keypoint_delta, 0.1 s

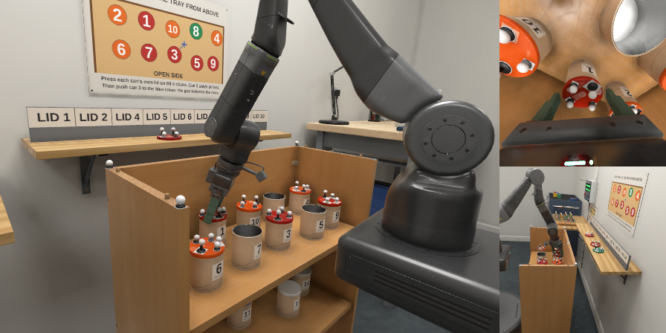R -86 296 735, -31 95 3, -11 0 -99, 88. Base. Camera 390, 1 22 98, 100 -4 0

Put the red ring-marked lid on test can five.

R500496500 B500500500
